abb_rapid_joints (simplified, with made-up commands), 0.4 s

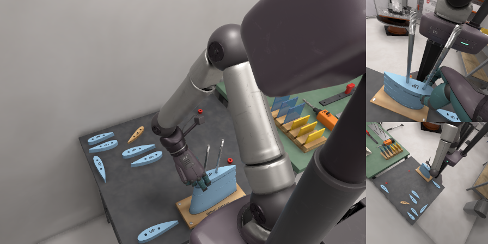R joints 0 44 16 111 -17 69 -143, 326 9 203, -1 -34 -94, -100 4 0, 26, tips 15 27 124, 23 68 125, 6 67 125, -10 43 56, -22 41 51. Torso joints 777. Base. Camera -131 371 1041, 60 -37 -71, -48 -88 4
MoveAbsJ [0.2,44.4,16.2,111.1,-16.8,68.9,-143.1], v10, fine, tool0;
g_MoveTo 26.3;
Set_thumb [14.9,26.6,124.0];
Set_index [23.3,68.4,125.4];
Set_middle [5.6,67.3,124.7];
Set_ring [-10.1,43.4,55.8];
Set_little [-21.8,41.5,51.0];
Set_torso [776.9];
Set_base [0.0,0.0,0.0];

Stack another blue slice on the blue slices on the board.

MoveAbsJ [0.2,45.4,16.0,111.0,-17.1,67.9,-142.9], v20, fine, tool0;
g_MoveTo 11.5;
Set_thumb [15.8,38.0,121.0];
Set_index [22.7,62.5,123.9];
Set_middle [5.7,62.0,123.4];
Set_ring [-10.2,43.6,55.6];
Set_little [-21.4,41.3,51.5];
Set_base [-0.1,0.0,0.0];
